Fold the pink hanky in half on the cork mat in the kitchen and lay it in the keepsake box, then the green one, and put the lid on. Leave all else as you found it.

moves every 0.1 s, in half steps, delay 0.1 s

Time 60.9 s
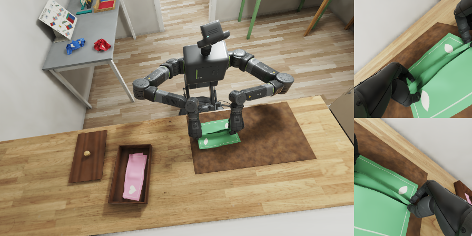C560 R510738355505600500506500400000t515536625i518549625m506545563r490543556l478542551e432683408 L558739362495600500495500600016t515480624i517441623m507456565r490460558l479460553e633702416

Lt501490499l500499499
Li500502500r499499499
Lt501489499i500503500l500499499
Lt501489498r499499499
Li500503499r500498499
Lt501489498i500503499
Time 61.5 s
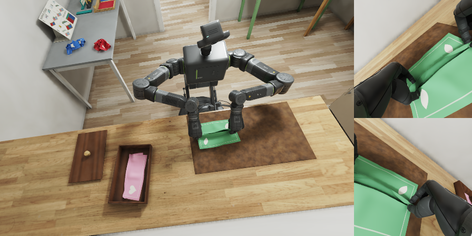C560 R510738355505600500506500400000t515536625i518549625m506545563r490543556l478542551e432683408 L558739362495600500495500600010t515475624i517445623m507455563r490458556l478458551e633702416

hold
hold
Lt501492498i500501500
Lt501492498i500502500
Lt501492498
hold
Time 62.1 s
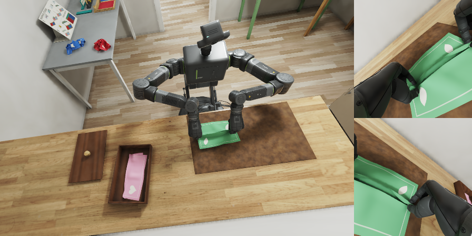C560 R510738355505600500506500400000t515536625i518549625m506545563r490543556l478542551e432683408 L558739362495600500495500600003t515470623i517448622m507455563r490457556l478458551e633702416

Lt500494499i500502500
Lt500494499
hold
Lt500494499i500502500
Lt500494499
Lt500493499
Li500502499
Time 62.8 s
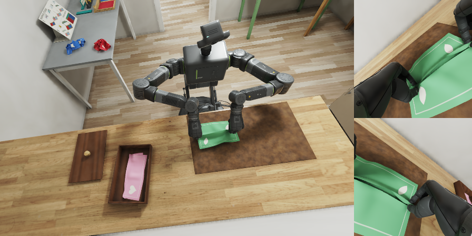C560 R510738355505600500506500400000t515536625i518549625m506545563r490543556l478542551e432683408 L558739362495600500495500600000t515466623i517451623m507455563r490457556l478458551e633702416

Lt500492498i500503499
hold
hold
hold
L502504499
hold
hold
hold
L502502499
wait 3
L503500501
R500492504 L503494501
R501482511499500498500 L502480499
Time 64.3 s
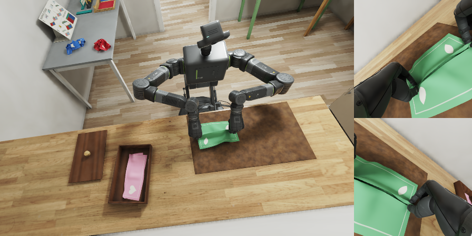C560 R510738355505600500506500400000t515536625i518549625m506545563r490543556l478542551e432683408 L558739362495600500495500600000t515465623i517451623m507455563r490457556l478458551e633702416

R501468518 L500464500499500503500
R501460522 L496452502t501493498i501504499
R500464521e497480511 L499458503
R501478513e499486507 L499476503t501493498e498484501
R500492504502500499500e503496501 Lt501492498
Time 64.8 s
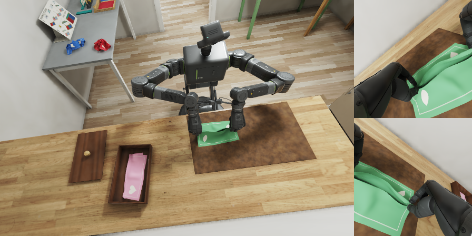C560 R510731359506600500506499400000t515536625i518549625m506545563r490543556l478542551e431679410 L558731362493600499495500600000t515464623i517450624m507455563r490457556l478458551e632699416

R501498502 L500496500i501505498
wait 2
Li500506498
hold
R500480512 L500482512
R500454525 L498454526t501492498i501506498
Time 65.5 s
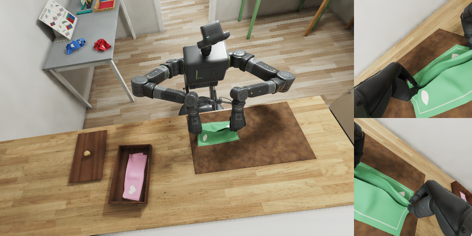C560 R510731359506600500506500400000t515536625i518549625m506545563r490543556l478542551e431679411 L558731362493600499495500600000t515464624i517450624m507455563r490457556l478458551e632697417

R498430538 L498430538
R498422542 L498422542t501491498
R499432532 L499432532i501507497
R501448513e504476511 L501448513503500501500
R500474484503500501500e512486500 L502474483504500500500t501491497
